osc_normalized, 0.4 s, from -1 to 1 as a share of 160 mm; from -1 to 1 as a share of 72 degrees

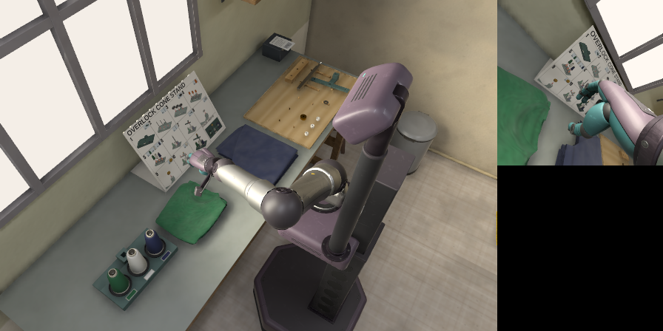R 500 108 166, 21 -31 -93, 97 -7 24, 53, tips 15 13 125, 24 80 126, 7 80 125, -10 40 66, -21 39 60. Base. Camera -130 773 1363, 33 -51 -79, -84 -54 1

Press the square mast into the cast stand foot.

[0.021, -0.211, 0.008, -0.007, 0.107, -0.108, -0.10, 0.000, 0.000, 0.000, 0.000, 0.000, 0.000, 0.000, 0.000, 0.000, 0.000, 0.000, 0.000, 0.000, 0.000, 0.000, 0.000, 0.000, 0.000]
